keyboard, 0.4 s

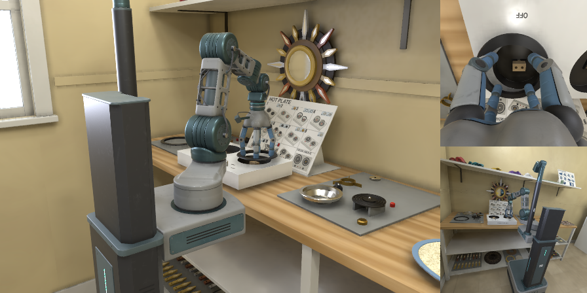R 137 399 1479, 0 100 -1, 15 1 99, 87, tips 0 -55 166, 53 0 167, 0 51 167, -53 0 167. Base. Camera 505, 0 25 97, 100 2 0

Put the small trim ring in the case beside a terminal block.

> a8 f5 w7 z73
